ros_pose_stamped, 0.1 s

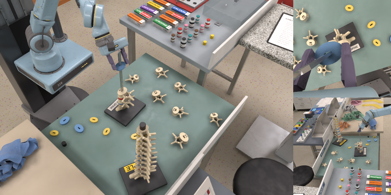R 578 -19 288, 57 -16 -81, -28 -96 0, 45. Base. Camera 1070 -514 967, -35 51 -78, 81 59 2
pose: {position: {x: 0.5777, y: -0.0187, z: 0.2879}, orientation: {x: 0.941, y: -0.135, z: 0.308, w: 0.042}}
gripper: {position: 0.0445}
base: {forward: 0.0000, left: 0.0000, turn_left: 0.000}

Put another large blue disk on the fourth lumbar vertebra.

pose: {position: {x: 0.5769, y: -0.0192, z: 0.2382}, orientation: {x: 0.941, y: -0.135, z: 0.308, w: 0.042}}
gripper: {position: 0.0354}
base: {forward: -0.0001, left: -0.0001, turn_left: 0.000}
